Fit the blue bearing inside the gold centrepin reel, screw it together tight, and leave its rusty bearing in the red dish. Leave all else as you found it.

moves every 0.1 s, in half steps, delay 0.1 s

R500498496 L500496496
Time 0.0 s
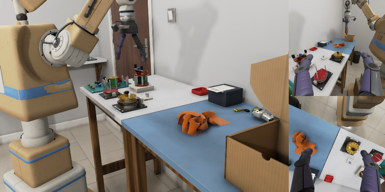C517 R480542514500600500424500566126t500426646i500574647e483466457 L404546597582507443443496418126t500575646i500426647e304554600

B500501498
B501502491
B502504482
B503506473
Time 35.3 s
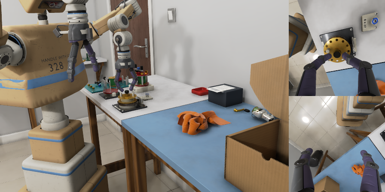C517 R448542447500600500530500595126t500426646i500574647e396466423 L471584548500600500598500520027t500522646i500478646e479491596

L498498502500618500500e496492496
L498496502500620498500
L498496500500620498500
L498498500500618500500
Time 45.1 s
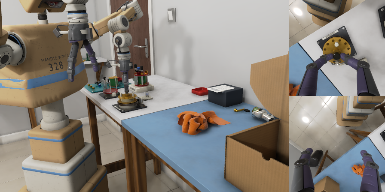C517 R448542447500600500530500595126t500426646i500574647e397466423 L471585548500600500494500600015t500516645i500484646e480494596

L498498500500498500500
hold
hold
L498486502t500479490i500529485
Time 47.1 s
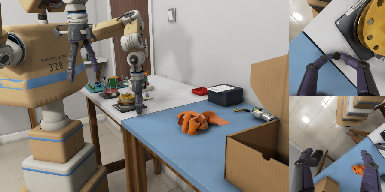C517 R447542447500600500530500595126t500426646i500574647e396466423 L486604525500600500512500599016t500516646i500483646e482508573

hold
L498498502500502500500t500495498i500508497
L498498502500504500500t500501500i500501500
L498496502500506500500t500502500i500498500
L498494502500506500500t500504500i500496500
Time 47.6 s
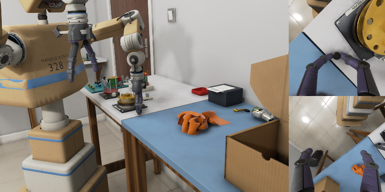C517 R447542447500600500530500595126t500426646i500574647e396466423 L486604525500600500514500599018t500518646i500483646e482508572

L498484502t500509500i500490500e496488498
L498470502500500500500t500509500e494474501
L498446502500498500500t500506500i500494500
L495422506500496500500
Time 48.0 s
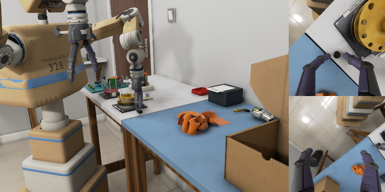C517 R447542447500600500530500595126t500426646i500574647e396466423 L486600525500600500516500599036t500527646i500474647e481505573

L484406525500496500500
L469410549
L450440578
L439474595500502502500
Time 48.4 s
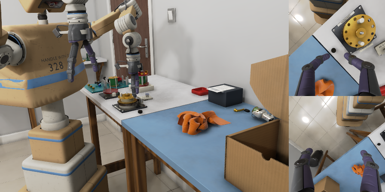C517 R447542447500600500530500595126t500426646i500574647e396466423 L482582531501600499514500599038t500528646i500473646e479494580

L445506587e503496573
L457522570502504502500
L472532541
L488534515
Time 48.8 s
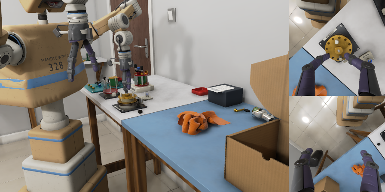C517 R447542448500600500530500595126t500426646i500574647e397466423 L472584547500600499516501599038t500528646i500473646e479492595

L496528502
L498518500
L498508500
hold
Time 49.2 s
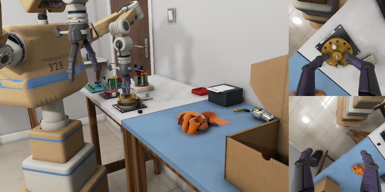C517 R448542447500600500530500595126t500426646i500574647e397466423 L471589548500600500516500599038t500528646i500473646e481496595

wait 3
L498498502t500496500i500504500
L498496502
Lt500496500
Lt500496500i500504500
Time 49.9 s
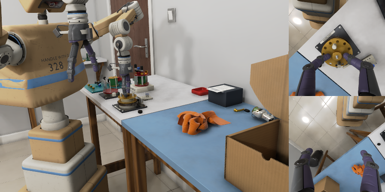C517 R448542447500600500530500595126t500426646i500574647e397466423 L471589548500600500516500599031t500524646i500476646e481496595

Lt500496500i500504500
Lt500496500i500504500
Lt500496500i500504500
Lt500501500i500504500
Lt500497499i500505499
L498496502t500491497i500514495
L498490502t500484494i500521491
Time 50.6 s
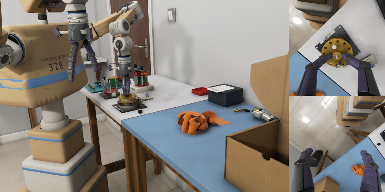C517 R447542447500600500530500595126t500426646i500574647e397466423 L471589548500600500516500599022t500520646i500481647e481496595

L498480502t500484493i500522490
L498468500t500483493i500523490
L498460500t500484494
L498444502
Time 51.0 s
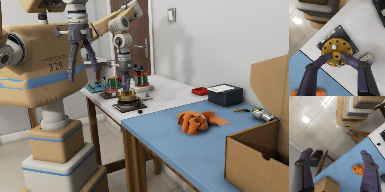C517 R448542447500600500530500595126t500426646i500574647e397466423 L471585548500600500516500599020t500518645i500482646e480494596

L504432500
L534442501
L568462499e485474505
L600480500e489480493
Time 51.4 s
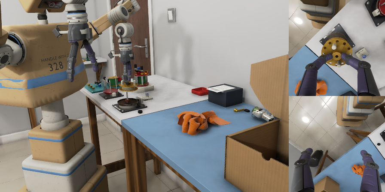C517 R447542447500600500530500595126t500426646i500574647e397466423 L475574548500600500516500599019t500518645i500482646e477487599

L617490499e498494480
L623498500e507512467
L621508500
L592544501
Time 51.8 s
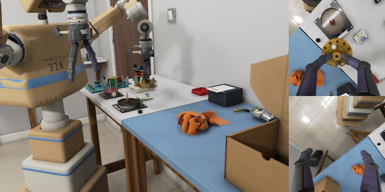C517 R448542447500600500530500595126t500426646i500574647e397466423 L499573547499600500516500599019t500518645i500482646e476486596

L560580502
L528596503
L506588501
L496566500
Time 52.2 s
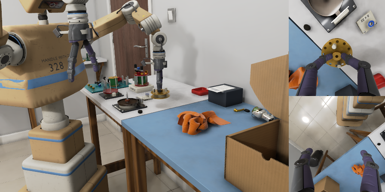C517 R448542447500600500530500595126t500426646i500574647e396466423 L511588548499600500516500599019t500518645i500482646e481496589

L496544500
L498524502
L496514502
hold
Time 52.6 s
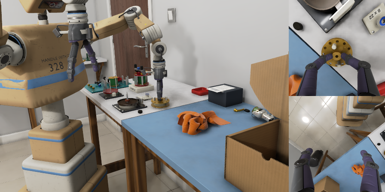C517 R447542447500600500530500595126t500426646i500574647e396466423 L511597547500600500516500599019t500518645i500482646e483503589

L498500500
hold
hold
L496496502500498500500t500488496i500518493
L498496502500496500500t500496499i500506498
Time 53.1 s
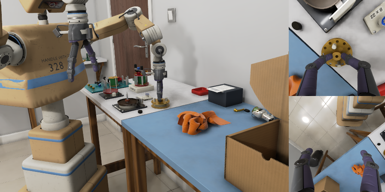C517 R448542447500600500530500595126t500426646i500574647e396466423 L511598547500600500516500599019t500518645i500482646e483503589

L498494502500494500500t500501500i500499500
L498492500t500503500i500497500
L498484500t500504500i500496500
L496470500
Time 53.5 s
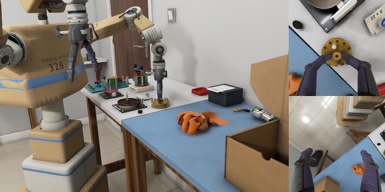C517 R448542447500600500530500595126t500426646i500574647e396466423 L511597547500600500513500599024t500521646i500480646e483503589

L494444501t500502500i500497500
L486424503t500502500i500498500
L447428503500492500500
L407448501500482500500i500499500e485462535
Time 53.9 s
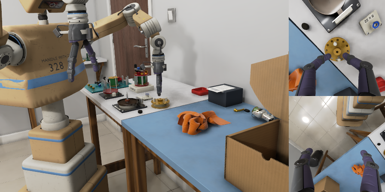C517 R448542447500600500530500595126t500426646i500574647e396466423 L510587547500600500513500599030t500524646i500477646e482497591

L383472503500472500500e489476533
L373490504500468500500e494488524
L371500504500466502500e497496510
L381506503500468502500
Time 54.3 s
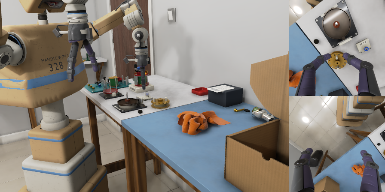C517 R447542447500600500530500595126t500426646i500574647e396466423 L489581548501600500496500600032t500525646i500476646e479491598

L415532502500470504500
L456558500500476504500
L482568500500482502500
L494558501500490502500
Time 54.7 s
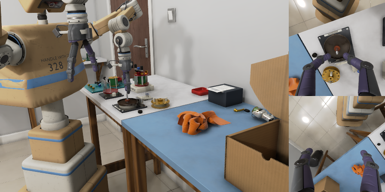C517 R447542447500600500530500595126t500426646i500574647e397466423 L472587548501600500476501597032t500525646i500476646e481495596

L498540502
L498524502
L498510502
hold
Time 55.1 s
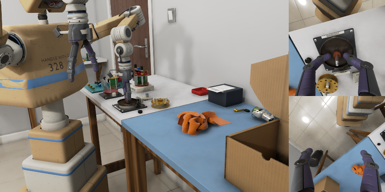C517 R448542447500600500530500595126t500426646i500574647e397466423 L471596548500600500471500596032t500525646i500476646e483502594

L498498500
hold
Lt500495500i500505500
hold
Lt500495500
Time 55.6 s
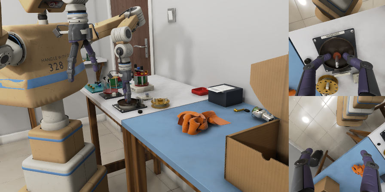C517 R447542447500600500530500595126t500426646i500574647e397466423 L471597548500600500472500596028t500522646i500478646e483502593

Lt500495500i500505500
Lt500495500i500505500
Lt500499500
Lt500499500i500501500
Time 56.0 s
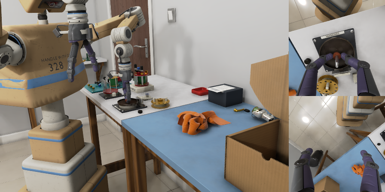C517 R448542447500600500530500595126t500426646i500574647e397466423 L471597548500600500472500596017t500517646i500484646e483502593

Lt500484493i500521490
Lt500470484i500539476
Lt500462475i500549462
Lt500463476i500548463
L498494500500508498500
L498492500500518498500
L498490500500528500500t500465477
L498488500500536500500e496486500
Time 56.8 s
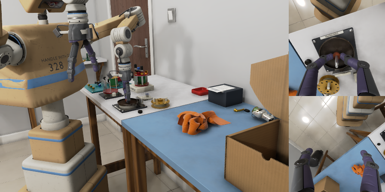C517 R448542447500600500530500595126t500426646i500574647e397466423 L471597548500600500477500597014t500515645i500484645e483502593

L498484500500540500500
L498480500500542500500
L498480500500542500500
L498480500500544500500
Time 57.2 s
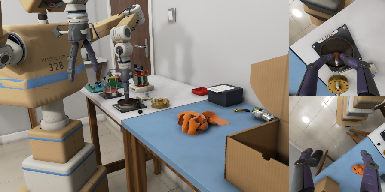C517 R448542447500600500530500595126t500426646i500574647e396466423 L471596548500600500504500600014t500515645i500484646e483500593

L498474500500542500500
L498472500500544500500
L498476500500542500500
L498480500500544498500
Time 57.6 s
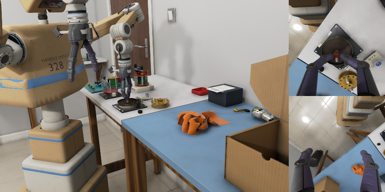C517 R448542448500600500530500595126t500426646i500574647e396466423 L471592548500600500534500594014t500515645i500484646e482497594

L498480500500542498500
L498480500500542500500e494486501
L498480500500542500500e494486503
L498480500500542500500e494486503
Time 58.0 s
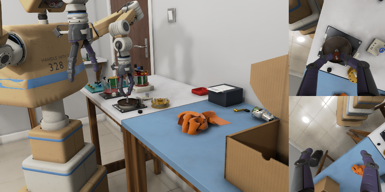C517 R448542448500600500530500595126t500426646i500574647e396466423 L471590548500600500561500579014t500515645i500484646e481495594

L496482500500536500500e494490499
L496486500500526500500e496492500
L498492502500514500500e498498500
Le500502498
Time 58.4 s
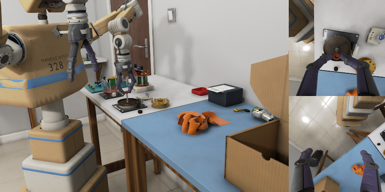C517 R447542447500600500530500595126t500426646i500574647e396466423 L471587547500600500579500561014t500515645i500484645e480493595

hold
hold
L498488502t500470483i500544470
L498476502500504500500t500475488i500538478
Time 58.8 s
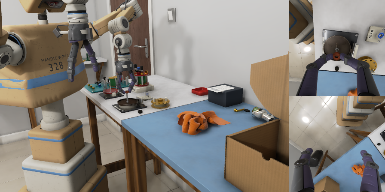C517 R448542447500600500530500595126t500426646i500574647e397466423 L471587547500600500580500560014t500515645i500484645e480492595

L498462502500520500500t500479491i500532483
L506464505500540498500t500482492i500528486
L538476520501558492500t500483493i500526488e488482521
L575490537503568486500t500484493i500524489e493490535
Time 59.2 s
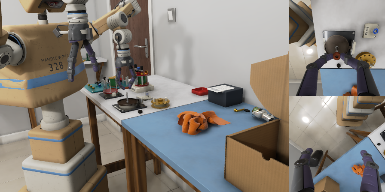C517 R447542447500600500530500595126t500426646i500574647e397466423 L471581548501600500588500548015t500516645i500484646e478489597

L598498548504572482500t500485494i500522490e496502542
L609504553506574480500i500521491e498510544
L611506555508572479500t500486494i500520491e498512540
L613506555512572477500t500486495
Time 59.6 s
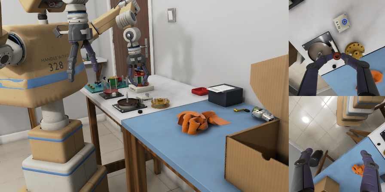C517 R448542447500600500530500595126t500426646i500574647e397466423 L490580556511599499599489501015t500517646i500484646e476488605

L611506555514572477500i500519492
L611508553516572477500t500487495e507530533
L613506553518570476500e509538531
L613506555522570476500e509544529
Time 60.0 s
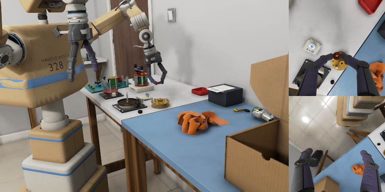C517 R448542447500600500530500595126t500426646i500574647e396466423 L514582567524597499584478451016t500517646i500484646e476492613

L613506555524570476500i500518492e510546525
L613506555526568476500e512552521
L611506553529566475500e511544513
L607508553530564477500e512542503
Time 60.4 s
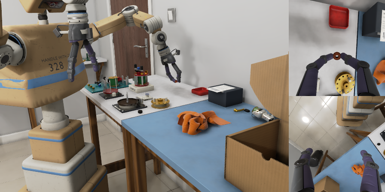C517 R448542448500600500530500595126t500426646i500574647e396466423 L537584578538593499548479414016t500517646i500484646e478501618

L596506546528556479500e510534497
L579504538524546482500e511530493
L556502526517532486500e509524493
L537498516513522489500
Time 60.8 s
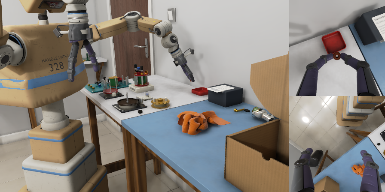C517 R448542448500600500530500595126t500426646i500574647e396466423 L557585588549587499508494401016t500517646i500484646e480508619

L517498508
L504498502502504496500
hold
hold
